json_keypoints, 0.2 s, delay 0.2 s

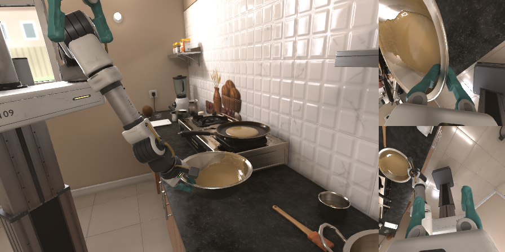R 455 -89 592, 0 0 -100, 0 -100 0, 72. L 475 153 177, 24 52 -82, -35 -74 -58, 4. Camera 772 -334 543, -47 83 -30, 88 47 -8
{"right": {"points": [455.4, -88.9, 712.0, 455.2, -42.9, 592.0, 455.3, -134.9, 592.0]}, "left": {"points": [446.4, 89.8, 275.1, 470.9, 143.9, 170.1, 479.1, 161.4, 183.7]}}

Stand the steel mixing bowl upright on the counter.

{"right": {"points": [454.8, -88.6, 712.0, 454.7, -42.7, 592.0, 454.7, -134.7, 592.1]}, "left": {"points": [450.6, 84.0, 201.1, 475.9, 142.5, 98.9, 482.2, 157.2, 110.8]}}
